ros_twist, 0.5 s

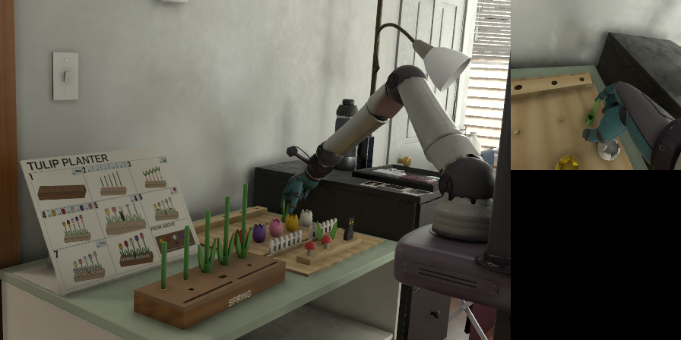R 699 -279 58, 23 28 -93, 77 -63 0, 42, tips 15 7 124, 15 86 126, 6 43 75, -10 40 66, -21 40 60. Base. Camera -331 1245 495, 60 -78 -17, -79 -61 5

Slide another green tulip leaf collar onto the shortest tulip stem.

twist: {linear: {x: 0.000, y: 0.000, z: -0.001}, angular: {x: 0.00, y: 0.00, z: 0.00}}
gripper: {position: 0.035}
thumb: {thumb_x: 0.000, thumb_y: 0.010, thumb_z: 0.000}
index: {index_x: 0.001, index_y: -0.009, index_z: 0.000}
middle: {middle_x: 0.000, middle_y: 0.000, middle_z: 0.000}
ring: {ring_x: 0.000, ring_y: 0.000, ring_z: 0.000}
little: {little_x: 0.000, little_y: 0.000, little_z: 0.000}
cmd_vel: {linear: {x: 0.000, y: 0.000}, angular: {z: 0.000}}
